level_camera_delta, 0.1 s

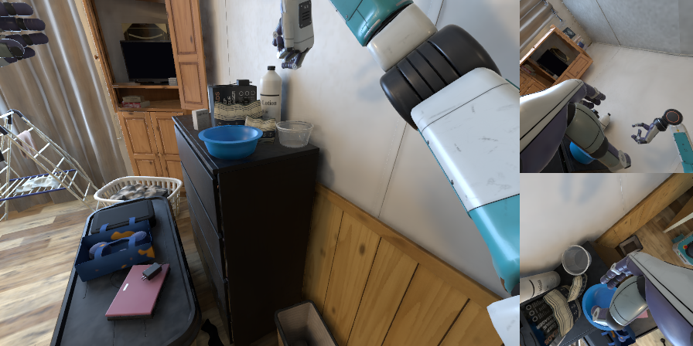R 56 -24 619, -41 46 79, 51 83 -21, 41, tips 15 19 122, 24 75 123, 6 74 123, -9 31 78, -18 32 70. L -278 -35 300, 90 -4 44, 42 37 -83, 93, tips 15 10 122, 21 -103 119, 4 -105 123, -13 -106 119, -28 -101 98. Camera 275, 0 45 90, 100 0 0

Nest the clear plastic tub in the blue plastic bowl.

R508514514486527517499t500500500i500500500m500500500r500500499l501500500 L500500500
